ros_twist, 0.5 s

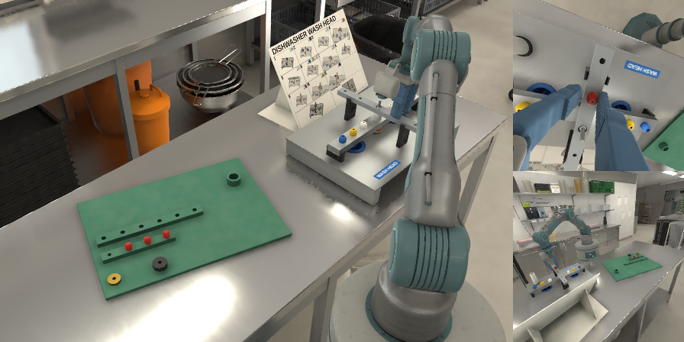R 594 -376 170, -5 12 -99, -33 94 13, 29. Base. Camera -420 552 1041, 70 -32 -64, -42 -91 1

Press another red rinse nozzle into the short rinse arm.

twist: {linear: {x: -0.006, y: 0.098, z: 0.078}, angular: {x: 0.00, y: 0.00, z: -0.18}}
gripper: {position: 0.029}
cmd_vel: {linear: {x: 0.000, y: 0.000}, angular: {z: 0.000}}
